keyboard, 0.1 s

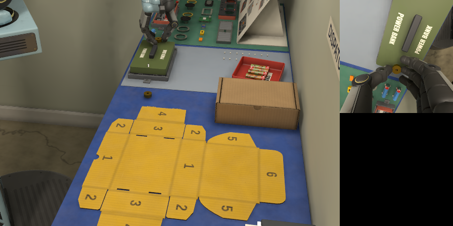R -43 721 1550, 1 100 1, -99 1 -13, 21, tips 0 -23 176, 30 18 178, 0 22 179, -30 19 177. Base. Camera 1610, 0 57 82, 100 0 0

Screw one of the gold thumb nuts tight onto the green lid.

> r2 w1 q1 z2
